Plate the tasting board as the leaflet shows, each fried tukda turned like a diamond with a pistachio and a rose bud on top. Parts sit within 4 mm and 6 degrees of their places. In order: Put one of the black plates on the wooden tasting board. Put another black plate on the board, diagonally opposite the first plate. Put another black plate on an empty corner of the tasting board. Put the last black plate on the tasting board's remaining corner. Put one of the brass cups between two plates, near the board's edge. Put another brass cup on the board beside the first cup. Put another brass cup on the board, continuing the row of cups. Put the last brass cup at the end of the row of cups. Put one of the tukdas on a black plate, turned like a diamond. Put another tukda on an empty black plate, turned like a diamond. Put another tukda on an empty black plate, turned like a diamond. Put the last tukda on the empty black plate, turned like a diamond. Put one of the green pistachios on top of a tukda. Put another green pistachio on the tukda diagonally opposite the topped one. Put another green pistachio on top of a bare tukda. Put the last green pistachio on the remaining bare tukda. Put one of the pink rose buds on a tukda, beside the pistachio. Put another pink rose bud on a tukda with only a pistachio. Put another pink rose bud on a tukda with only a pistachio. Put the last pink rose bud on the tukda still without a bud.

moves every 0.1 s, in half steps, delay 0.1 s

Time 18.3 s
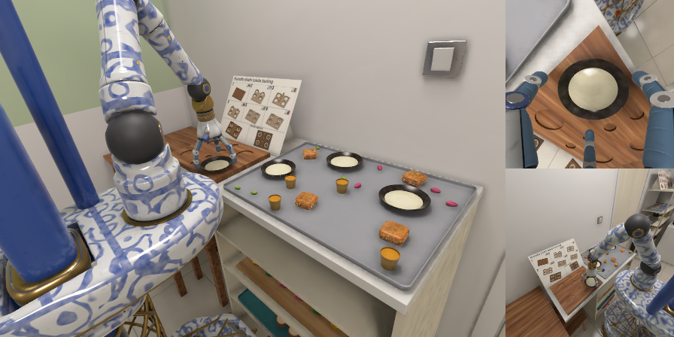C527 R458599473505600503413503549136t500424647i566538646m434538646e427473428

R594470448498504501500
R609482442500506500500e552488482
R612492439500508500500e549496491
R611498437498508501500
R611498437498508501500
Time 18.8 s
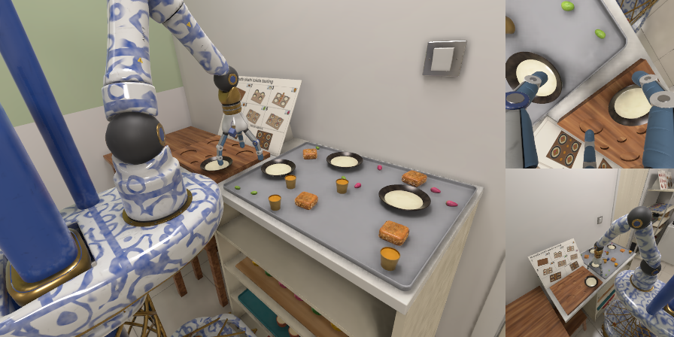C527 R485595458504600502415502553136t500424647i566538646m434538646e441470424

R613498436499510498500
R613500436499510498500
R613500436498510501500e562518507
R613500436498512501500e562522507
R611498437500512500500e567524503
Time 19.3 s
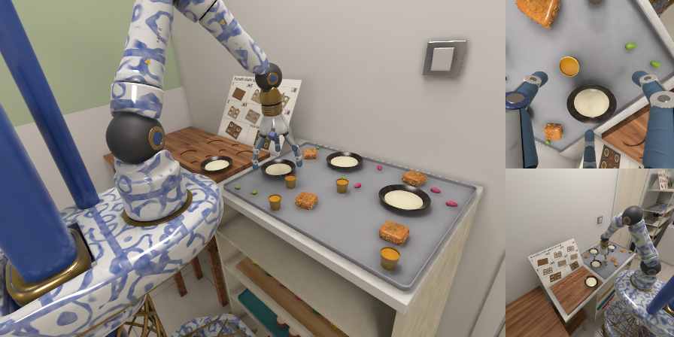C527 R515595441502600501421501561136t500424647i566538646m434538646e458474424

R611498437499512498500e568528499
R611498437499512498500e572532497
R611500437500510500500e573536493
R610498439500510500500e574540490
R610498439500510500500e576546486
